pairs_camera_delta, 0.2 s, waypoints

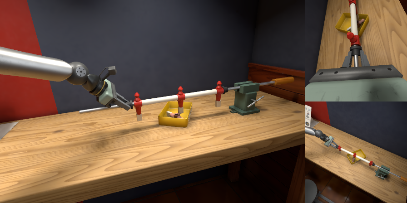R -108 14 722, 65 48 58, 26 58 -77, 24. Base. Camera 383, -7 -94 -35

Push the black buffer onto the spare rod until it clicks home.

position x=+14 y=-3 z=+3 rotation rx=+0.1 ry=+0.0 rz=-0.1 grip=-24 | base forward=+0 left=+0 turn_left=+0.0
